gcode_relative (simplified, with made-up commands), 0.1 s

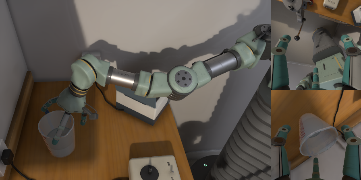R 634 -640 133, 38 -23 -90, 83 -35 44, 142, tips 0 -82 146, 71 41 146, -71 41 146. L 383 -24 503, 0 0 -100, 0 -100 0, 142, tips 0 82 147, 71 -41 147, -71 -41 147. Camera 909 -167 786, -61 -40 -69, -61 79 7

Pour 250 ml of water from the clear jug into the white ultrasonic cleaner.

T1 G91 G1 X1.8 Y-0.9 Z-4.9
